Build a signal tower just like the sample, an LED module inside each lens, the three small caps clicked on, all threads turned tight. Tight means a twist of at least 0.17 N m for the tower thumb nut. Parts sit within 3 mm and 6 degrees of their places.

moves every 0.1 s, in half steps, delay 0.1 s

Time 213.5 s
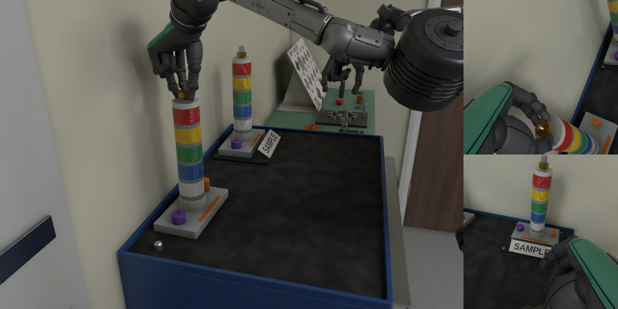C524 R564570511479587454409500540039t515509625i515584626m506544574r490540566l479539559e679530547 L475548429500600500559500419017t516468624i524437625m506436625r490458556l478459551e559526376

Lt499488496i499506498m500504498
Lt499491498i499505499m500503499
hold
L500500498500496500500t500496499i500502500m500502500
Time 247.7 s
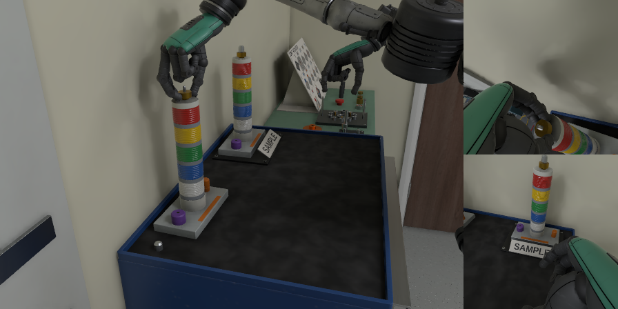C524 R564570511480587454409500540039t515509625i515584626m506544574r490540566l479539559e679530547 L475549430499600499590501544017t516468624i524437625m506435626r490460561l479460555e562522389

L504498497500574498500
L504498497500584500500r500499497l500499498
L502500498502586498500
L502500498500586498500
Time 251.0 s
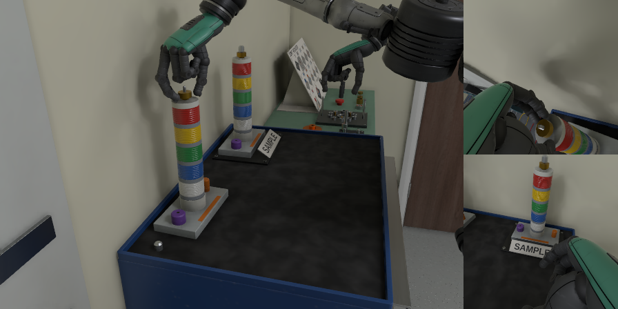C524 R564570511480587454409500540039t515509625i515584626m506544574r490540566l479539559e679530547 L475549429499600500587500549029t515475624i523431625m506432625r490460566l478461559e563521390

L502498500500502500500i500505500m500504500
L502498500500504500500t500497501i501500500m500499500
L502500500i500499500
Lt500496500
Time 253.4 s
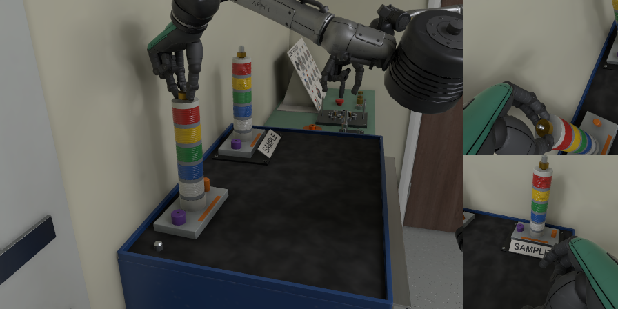C524 R564570511479587454409500540039t515509625i515584626m506544574r490540566l479539559e679530547 L475548429500600500560500420017t516468624i524436625m506436625r490457556l478459551e559526375

L500500498500500500500t499491498i499505499m500504499
Lt499492498i499504499m500503499
L500500500500496500500t500496499i500502499m500502499
L500500500500490500500t500500499i500500499m500500499
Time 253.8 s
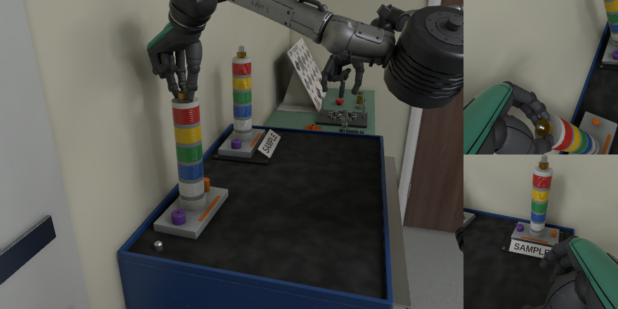C524 R564570511479587454409500540039t515509625i515584626m506544574r490540566l479539559e679530547 L475548429500600500559500419018t515469624i524436625m506436625r490457556l478459551e559525376

L500500500500482500500t500501500i500499500m500499500
L500500500500472502500t500501500i500498500m500498500e497506466
L502500500500452502500t500502500i500498500m500498500
L502500500500432500500t500503500i500497500m500497500
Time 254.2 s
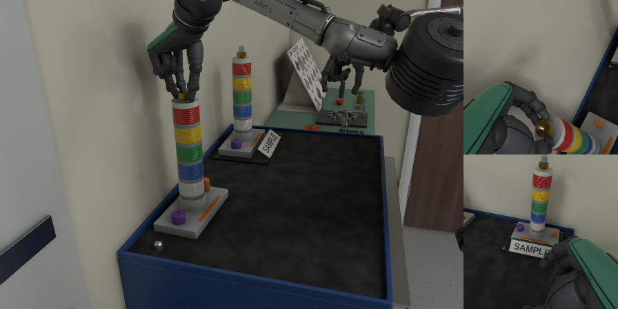C524 R564570511480587454409500540039t515509625i515584626m506544574r490540566l479539559e679530547 L475548429500600500569500427021t515471624i524434625m506435625r490457556l478459551e559526372

L502498502500420500500i500497500
L503498504500414502500t500503500i500499500m500498500r500501502l500501501
L503498506500414502500i500499500r500500504l500501503
L503498504500414502500t500502500m500499500r500501503
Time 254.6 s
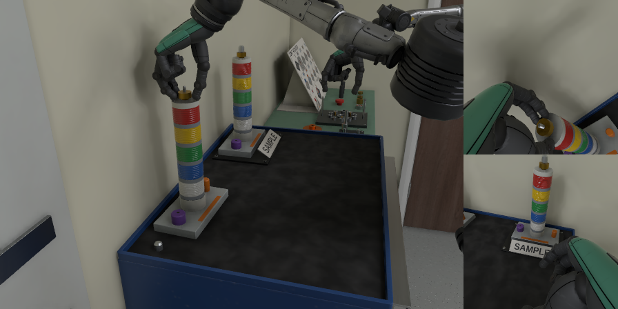C524 R564570511479587454409500540039t515509625i515584626m506544574r490540566l479539559e679530547 L475549429500600500597500476027t515474624i524431625m506432625r490458556l478459551e559526369

L500498502500416500500r500502506l501501505
L500498502500418500500
L502498502498438500500r500501505l500500503
L504498501498472500500r500500502l500500502
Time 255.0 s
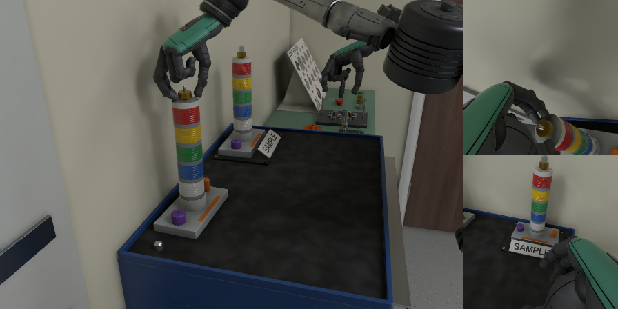C524 R564570511480587454409500540039t515509625i515584626m506544574r490540566l479539559e679530547 L475548429500600501590500544030t515475624i524431625m506431625r490460564l478461557e562521389

L502500500r500500502
Ll501500501
Ll501500501
hold
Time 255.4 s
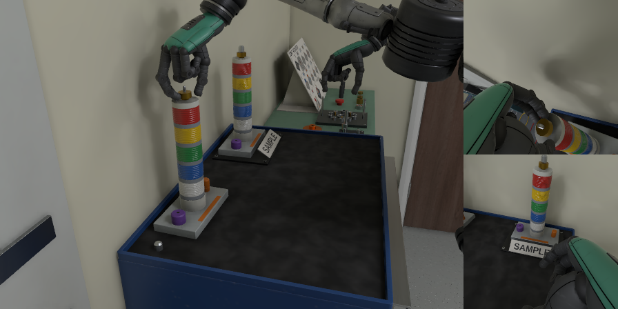C524 R564570511479587454409500540039t515509625i515584626m506544574r490540566l479539559e679530547 L475548429500600500587500549030t515475624i524431625m506431625r490460566l478460559e563521391

Lt500498500i500502500m500503500
Lt500496500i500504500m500504500
L500498502m500504500
L500498502500502500500t500497500i500504500m500501500
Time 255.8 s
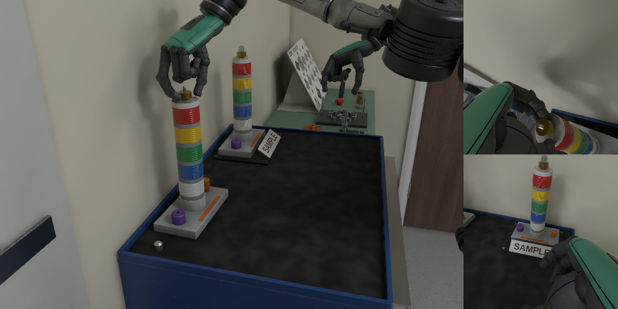C524 R564570512479587454409500540039t515509625i515584626m506544574r490540566l479539559e679530547 L475549429500600500587500549026t515474624i524433625m506433625r490460566l479461559e563521391

L500500502500504500500t500497500i500504500m500499500
L502500502500504500500i499499500
Lt500497500
Lt500499500i499503500m500502500
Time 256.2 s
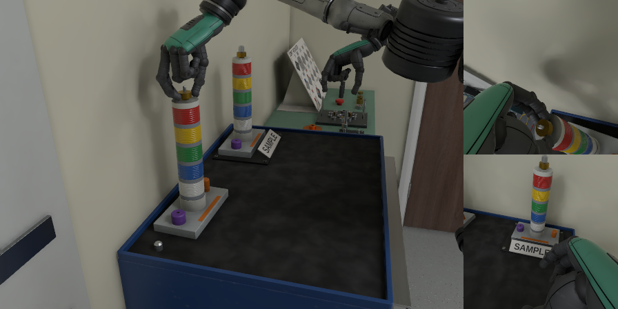C524 R564570511480587454409500540039t515509625i515584626m506544574r490540566l479539559e679530547 L475549430500600500588500548021t515470624i524434625m506433625r490460566l479461559e563521390

Lt501494498i499507499m500505498r500500498l500500499
L500500500500504500500r500500497l500500497
L500500500500518500500t501494498m500505498e493498467
L502498500500536500500t500492498i499506498m500505499r500500497l501499498
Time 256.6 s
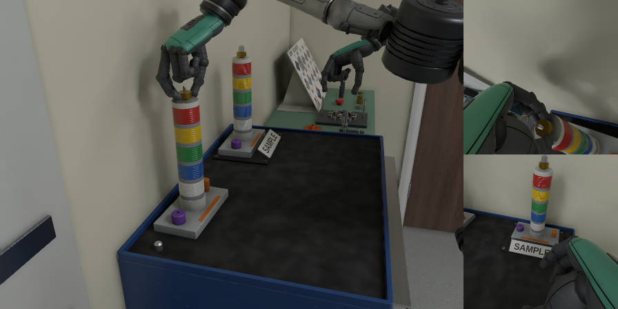C524 R564570511480587454409500540039t515509625i515584626m506544574r490540566l479539559e679530547 L475549430500600500589500545019t515468623i523435626m506434625r490460564l479460557e562521389

L502498498500558498500r500500497l501499498
L500500498502576498500l501499498
L500500498502584498500t501491497i500506498r500500497l500500498
L500500498500586500500t501489496i500507498m500505498l500500498
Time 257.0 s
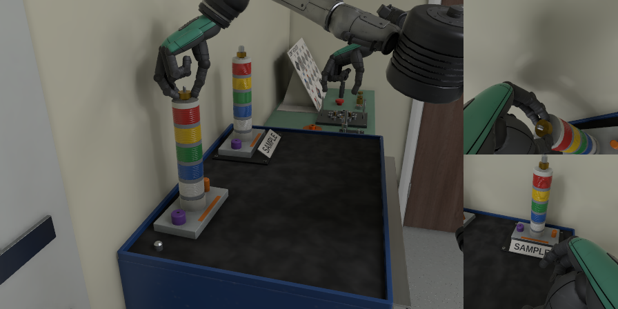C524 R564570511479587454409500540039t515509625i515584626m506544574r490540566l479539559e679530547 L475549429500600500600500499018t515468624i523436625m506434625r490460561l479459555e560523375

L500500498500586500500t501487496m500506498r500499497l500500498
L500500498500586498500t501486496i499507498l500499498
L498500498500582498500i498508498m500507498r500499498
L498500498500576498500r500499498l500499499
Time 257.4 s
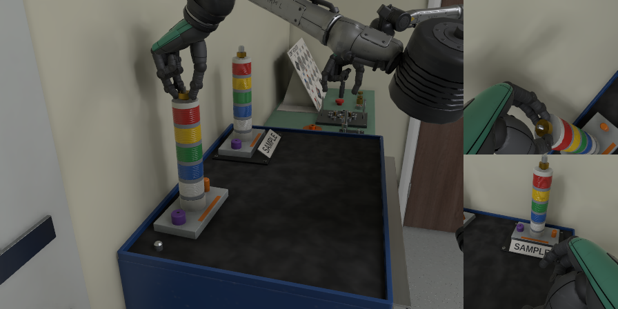C524 R564570511479587454409500540039t515509625i515584626m506544574r490540566l479539559e679530547 L475548429500600500579499439017t515468623i524436625m506435625r490459558l478459552e559527369

L500500498500548500500
L500500500500518502500
Lt501485495i499507498m499506498r500498499
hold
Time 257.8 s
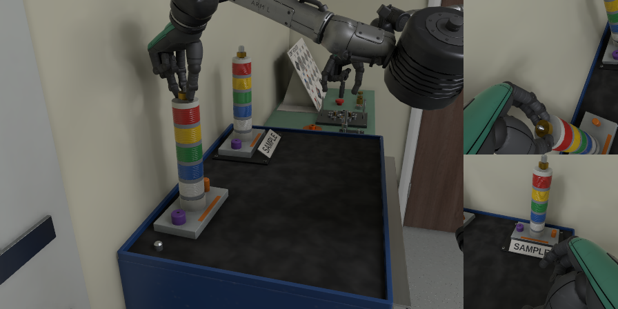C524 R564570511479587454409500540039t515509625i515584626m506544574r490540566l479539559e679530547 L475548429500600500558500419017t516468624i523437625m506436625r490458556l478458551e559525375

hold
Lt500488496i499506498m500504498
L498500498t500490497i499505499m501503499
hold
Lt500489497
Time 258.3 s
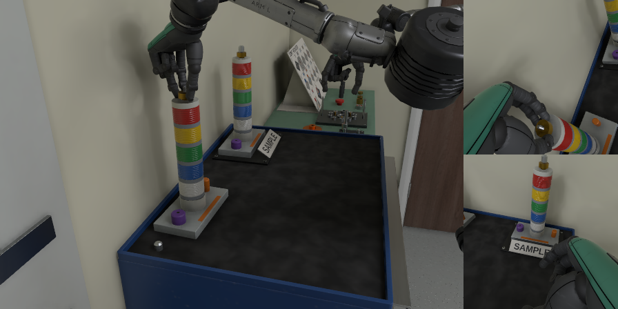C524 R564570511479587454409500540039t515509625i515584626m506544574r490540566l479539559e679530547 L475548429500600500558500419018t515468624i524436625m506435625r490457556l478458551e559525376

Lt500490498
Lt500489497
Lt500487496i499507498m499505498
L498502498500498498500t500493498i500504499m500503499
L498502498500492500500t500499500i500501500m500501500
L498500498500484500500t500501500i500499500m500499500
L500500498500476500500t500501500i499498500m500498500
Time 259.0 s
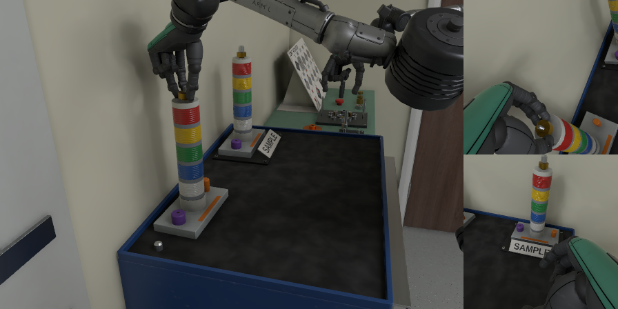C524 R564570512479587454409500540039t515509625i515584626m506544574r490540566l479539559e679530547 L475548429500600500562500421019t515469624i524436626m506435625r490457556l478458551e559525375

L500500500500460500500t500502500i499498500m500497500e501502464
L500500500500438502500t500503500i500497500m500497500
L502500502502422502500t500504500i500496500
L503498504502414502500
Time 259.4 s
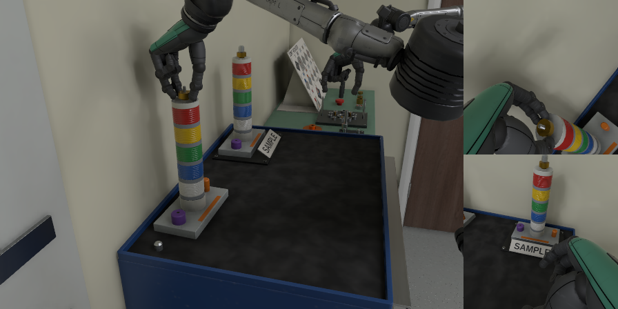C524 R564570511480587454409500540039t515509625i515584626m506544574r490540566l479539559e679531547 L475549428500600500586500449025t515472624i523433626m506432625r490457556l478458551e559526368

L503498504500414500500m500499500r500501502l500501501
L501498506500414500500t500501500r500503503l500502504
L501500504500416500500t500501500r500502506l500501503
L501498504500420502500r500501504
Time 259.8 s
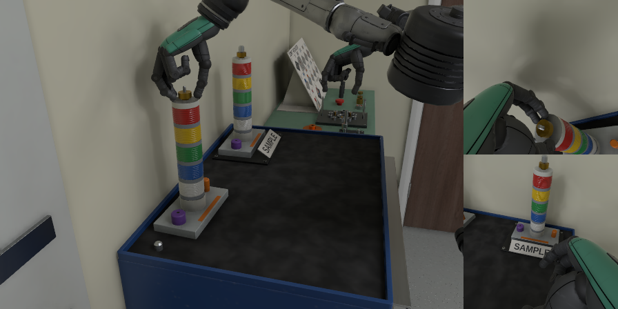C524 R564570511479587454409500540039t515509625i515584626m506544574r490540566l479539559e679531547 L475549429500600501599500512030t515475624i523430626m506431625r490459558l478460554e559523374

L502498502498430500500t500501500i500501500r500500503l501502503
L502498502498460500500r500500502l501502503
Lr500500502l501501503
L502500498r500500502
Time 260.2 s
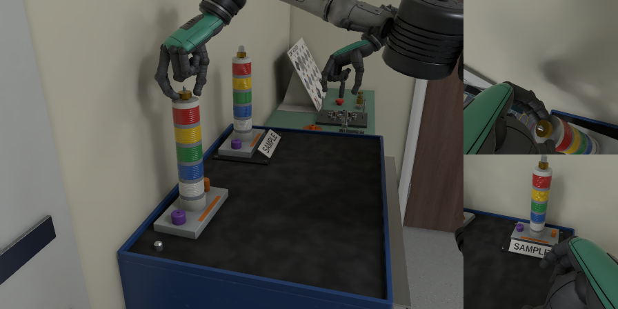C524 R564570512480587454409500540039t515509625i515584626m506544574r490540566l479539559e679531547 L475548430499600500587501549030t515476624i523430626m506430625r490460563l479461557e563521391

Lr500500502l500500502
Lr500500502
hold
hold
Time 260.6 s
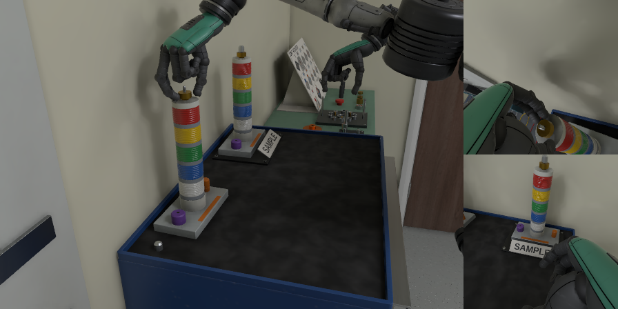C524 R564570511480587454409500540039t515509625i515584626m506544574r490540566l479539559e679531547 L475548429499600500587500549030t515476624i523431626m506430625r490460565l479461559e563521391

L503500504
hold
hold
Li500502500m500501500
Lt500496500i500506500m500505500
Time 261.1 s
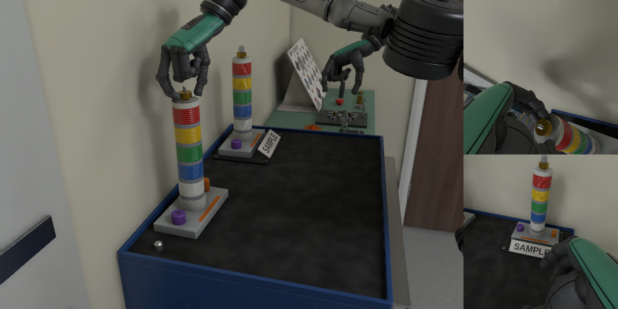C524 R564570511479587454409500540039t515509625i515584626m506544574r490540566l479539559e679531547 L475548430500600500587500549030t515476624i523431626m506431625r490460565l479461559e563521391

L500500500500504500500
Lt500496500m500502500
L502500500t500496500i500500499m500499500
L502498500500502500500
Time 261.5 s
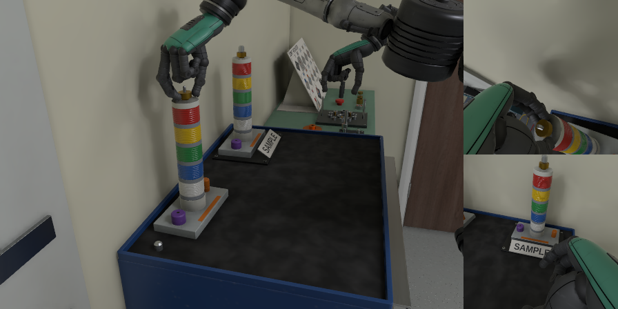C524 R564570511480587454409500540039t515509625i515584626m506544574r490540566l479539559e679531547 L475549430499600500588501548022t515471624i524434626m506433625r490460565l479461559e563521390

Lt500499500i500502500m500501500
Lt500497499i500505499m500504499
Lt500493498i499507499m500506498r500500497l501499498
Lt500495499m500504499
L502498500500508500500t500493498m500505499r500500497l501499497
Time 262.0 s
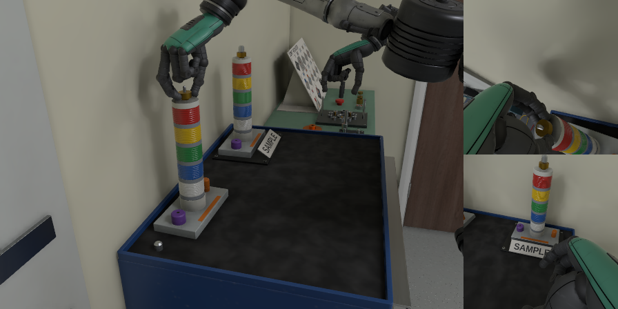C524 R564570511480587454409500540039t515509625i515584626m506544574r490540566l479539559e679531547 L475549430499600500588501547019t515469624i524436626m506434625r490459564l479461558e563521390

L504498499500524500500t501491497i499506498m500505498r500500497
L502500500500546498500l500500498e487506435
L502500498500568498500i499507498r500500497l500500498
L502500498502580498500t500490497m499506498l500500498
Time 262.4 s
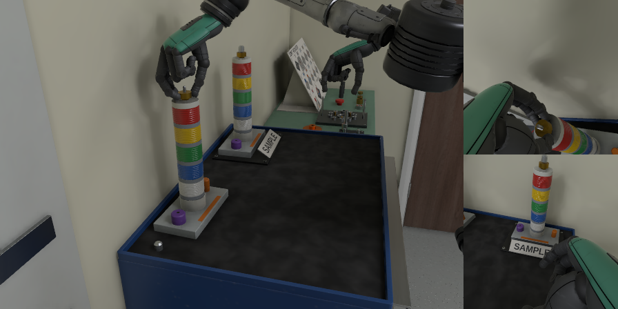C524 R564570511479587454409500540039t515509625i515584626m506544574r490540566l479539559e679530547 L475548430500600499597500523018t516468623i523436625m506434625r491459561l479460555e561522382

L502500498502584498500t500488497i499507498r499499497l500499498
L500500498500586498500t500487496i499508498m500507498l500499498
L500500498500586500500r500499498l500499498
L497500496502584500500t499486496i499508498m500508498r500499498
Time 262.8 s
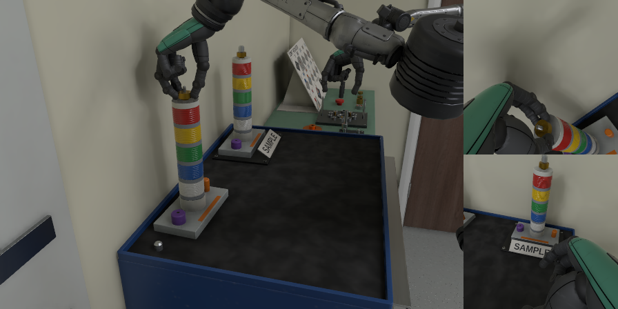C524 R564570511479587454409500540039t515509625i515584626m506544574r490540566l479539559e679529547 L475549429500600499592500460017t516468624i524437625m506435625r490459558l478459553e559526369

L497500496502580498500m500508497l500499499
L498500498500566498500
L498502498500536500500
hold
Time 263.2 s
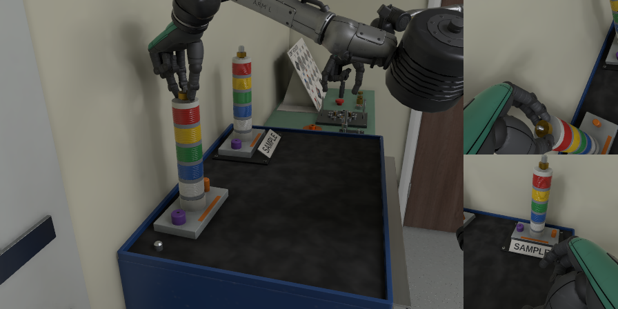C524 R564570511479587454409500540039t515509625i515584626m506544574r490540566l479539559e679529547 L475548429500600500559500420017t516469624i524438625m506436625r490458556l478458551e559526374

L500500498
hold
hold
hold
L498500498500494500500t499487495i499506498m500505498r500499500
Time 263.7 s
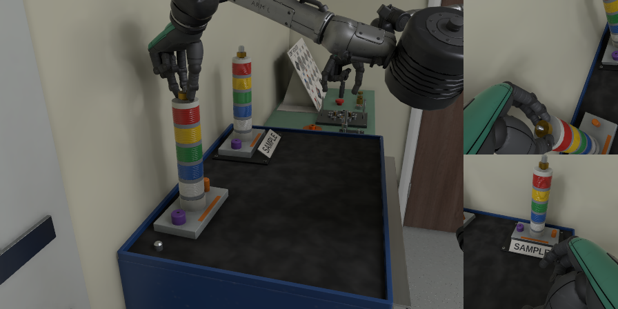C524 R564570511479587454409500540039t515509625i515584626m506544574r490540566l479539559e679529547 L475548429500600501558501419017t516469624i524438625m506436625r490458556l478458551e559525375

L498500498500488500500t500494498i500502499m500502499
L500500498500480500500t500501500i500499500m500499500r500501500
L500500498500468500500r500501500e498506470
L500500498500444500500t500502500i499498500m500499500
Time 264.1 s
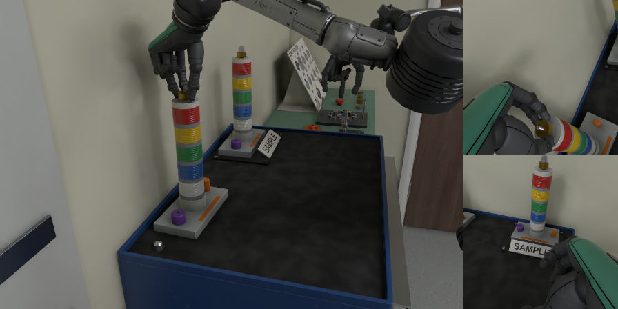C524 R564570511479587454409500540039t515509625i515584626m506544574r490540566l479539559e679529547 L475548429500600500565500424019t516469624i524437625m506434625r490458556l478458551e559526373

L500500500500424500500t500502500i500498500m500498500
L502498502500416502500t500505500i500496500m500496500
L503498504500416502500i500495500r500502503l500500503e502480516
L503498504500416502500m500499500r500501506l501502505
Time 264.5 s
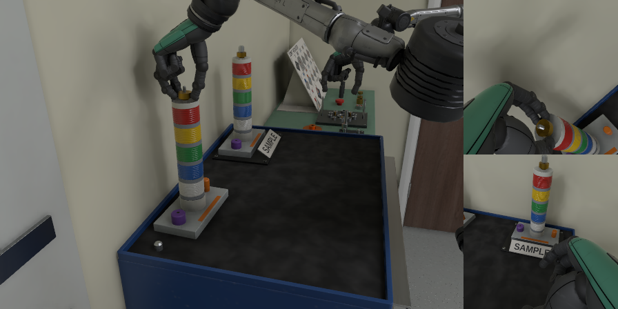C524 R564570511479587454409500540039t515509625i515584626m506544574r490540566l479539559e679530547 L475549429500600500596500473027t516474624i524433625m506431625r490458556l478458551e559525369

L501498504500414500500t500502500r500501505l500501503
L501498504500416500500l500502504
L501498504500422500500i500501500r500500502l501502503
L503500504498448500500m500499500r500500502l501501503
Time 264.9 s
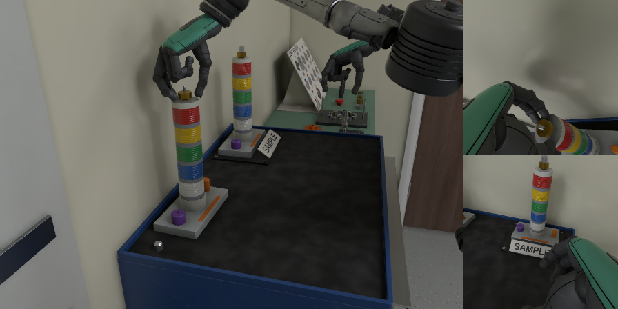C524 R564570511479587454409500540039t515509625i515584626m506544574r490540566l479539559e679530547 L475548429500600501596500528031t515476624i524430625m506431625r490460562l478460556e560522381

L504500501498480500500r500500502
Lr500500502l500500501
Lr500500502l500500501
L500500500
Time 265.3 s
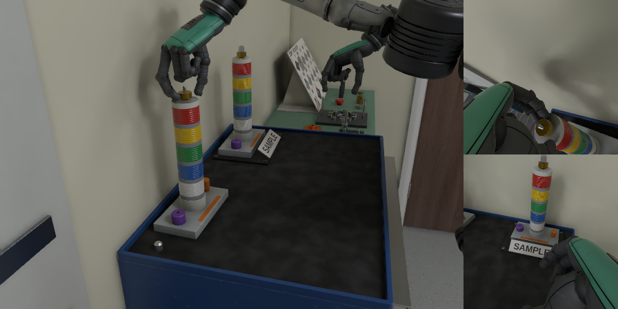C524 R564570512479587454409500540039t515509625i515584626m506544574r490540566l479539559e679530547 L475548430500600500587500550031t515476624i524431625m506430625r490460564l479461559e563520391

hold
Lt500496500i500505500m500504500
L501498504m500505500
Li500505500m500505500
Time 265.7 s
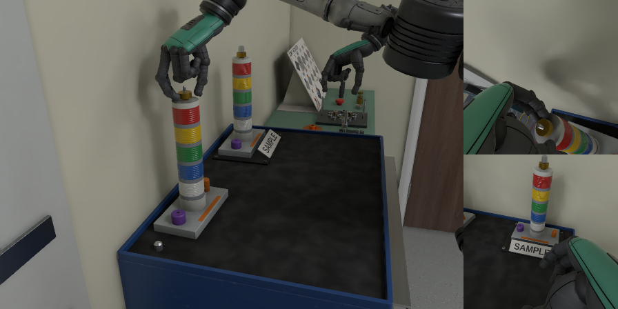C524 R564570511479587454409500540039t515509625i515584626m506544574r490540566l479539559e679530547 L475549430500600500587500549029t516475624i524432625m506431625r490460566l479461560e563520391

L500500502500502500500t499497500i500501500m500500499
L502500502500504500500t499497501m500499500
Lt500497501
Lt500500499i499502500m500501500
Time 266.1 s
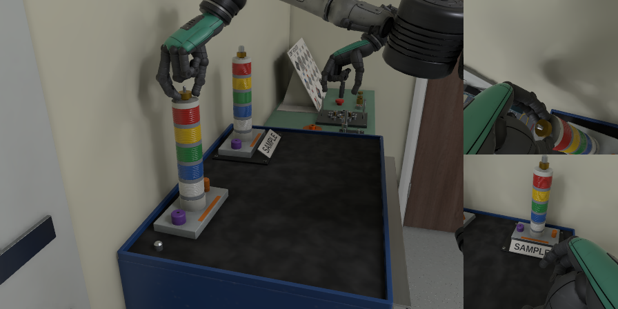C524 R564570511480587454409500540039t515509625i515584626m506544574r490540566l479539559e679530547 L475549430500600500588500548023t515471624i524434626m506432625r490460566l479461560e563520391

Lt501496498i499505499m500504499r500500499l500500499
Lt501490497i499508498m500506498r500500497l501500497
Lt501485496i499510497m500508497
L502498500500512500500t501487496r500500497l501499497
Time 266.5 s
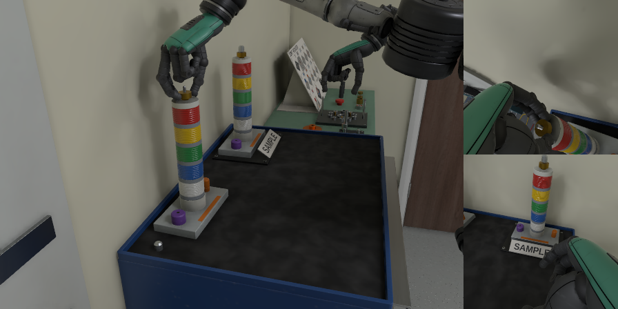C524 R564570511480587454409500540039t515509625i515584626m506544574r490540566l479539559e679530547 L475549430500600500588500548018t515467623i524436626m506433625r490460564l479461558e563520391

L502498500500528500500t501487496i498510497m500508497r500500497l501500497
L500500498500550500500r500500497l500500498e482506430
L500500498502572498500r500500497l500500498
L502500498502582498500t502486495r500499497l500500498
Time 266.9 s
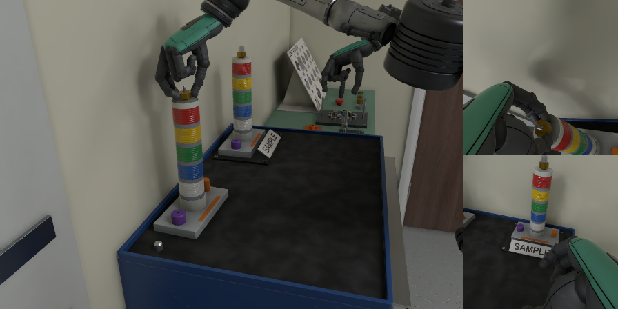C524 R564570511480587454409500540039t515509625i515584626m506544574r490540566l479539559e679530547 L475549430500600499598500522017t515467624i524437625m506434625r491460560l479461555e561521382

L500500498500586498500
L500500498500586498500l500499498
L500500498502586500500r499499499
L498500498502584500500
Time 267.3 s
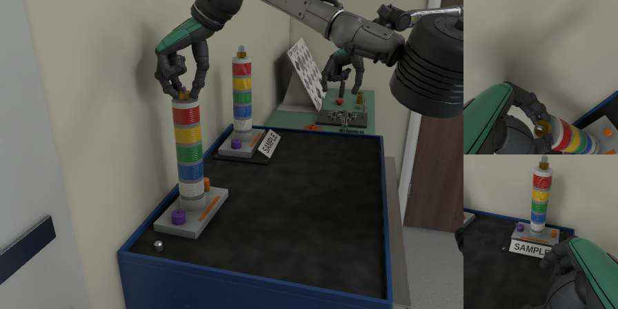C524 R564570511479587454409500540039t515509625i515584626m506544574r490540566l479539559e679530547 L475548429500600500591499458017t515468623i524437625m506434625r491459557l479460552e559526369

L498500498500580498500
L498500498500562500500m499506498r500499499l500499499
L500500500500530500500
hold
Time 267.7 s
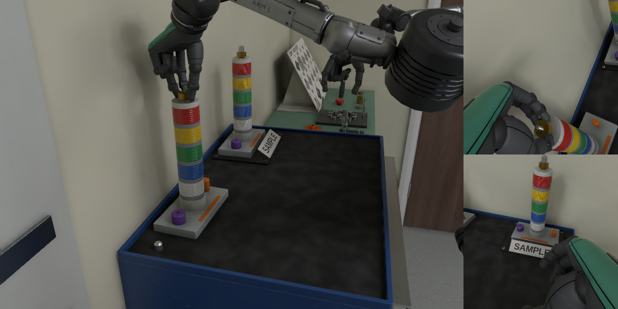C524 R564570511479587454409500540039t515509625i515584626m506544574r490540566l479539559e679530547 L475548429500600501559500419017t516468624i524437625m506435624r490458556l478459551e559526375

hold
L498500498500494502500t500488496i499506498m500503499r500499500
L497500496500488502500t500496499i500502500m500501500
L498500498500478500500t500501500i500499500m500499500r500501500e499500476
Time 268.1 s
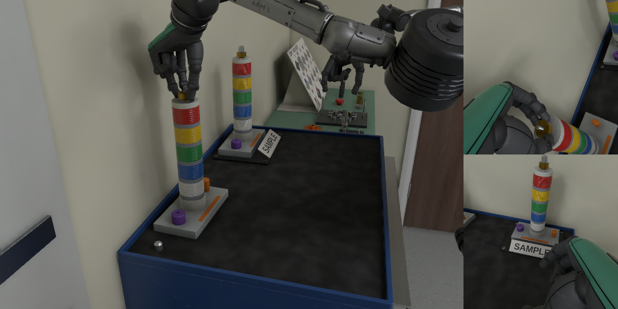C524 R564570511479587454409500540039t515509625i515584626m506544574r490540566l479539559e679530547 L475548429500600501562501421018t516468624i524437625m505435625r490457556l478459551e559526374

L498500498500468500500t500501500i500499500m500499500r500501500
L498500500500446500500t500501500i500498500m500498500
L500502500500424500500t500502500i500498500m500497500
L502498502500416502500t500503500i499497500m500497500
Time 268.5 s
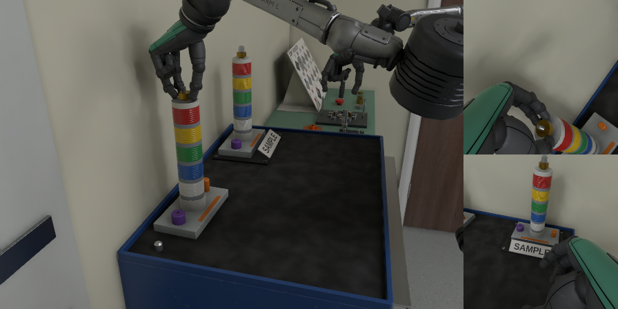C524 R564570511479587454409500540039t515509625i515584626m506544574r490540566l479539559e679530547 L475549429500600500583500444022t516471624i524435626m505433625r490458556l478459551e559526369

L503498504500416502500m500499500
L501498504500414502500i500497500r500500501l500500501
L501498504500414500500t500502500r500500503l500501501
L503500504498418500500m501499500r500501503l501502505e512474587
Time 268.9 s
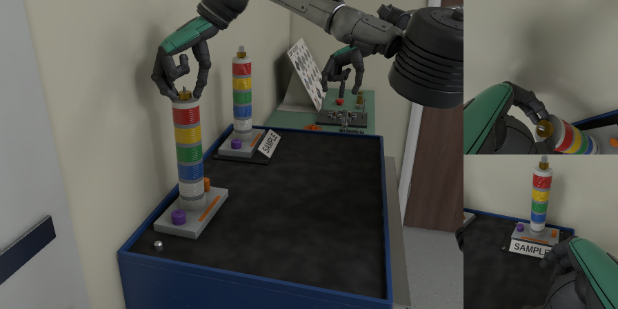C524 R564570511479587454409500540039t515509625i515584626m506544574r490540566l479539559e679530547 L475548429500600501600500505027t516474624i523431626m505432625r490458557l478459551e559524372

L501500504498422500500r500501507l500501504
L502496502498448500500t499501501r500501505l500501503
L504498501498480500500r500500504l500500502
L502500498500496500500r500500502
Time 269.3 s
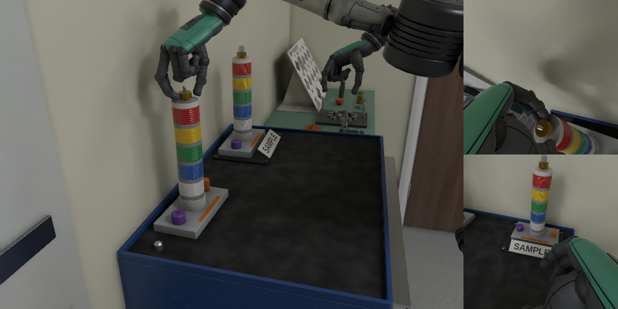C524 R564570512480587454409500540039t515509625i515584626m506544574r490540566l479539559e679530547 L475548430500600500587500549030t515476624i524430626m506431625r490460563l478461556e563520390

Lt500501500r500500502l501500502
hold
Ll500500502
Lt500494500i500505500m500504501l500500502
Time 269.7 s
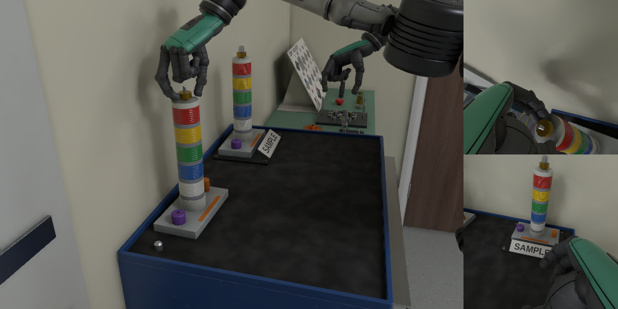C524 R564570511479587454409500540039t515509625i515584626m506544574r490540566l479539559e679530547 L475548429500600500587500550031t515476625i524430626m506431625r490460566l479461558e563520391

Li500506500
Lt500494500i500506500m500505500
L502500500500504500500t500498499i500502499m500502499
Lt500495498i499503498m500503498r500500499l500500499
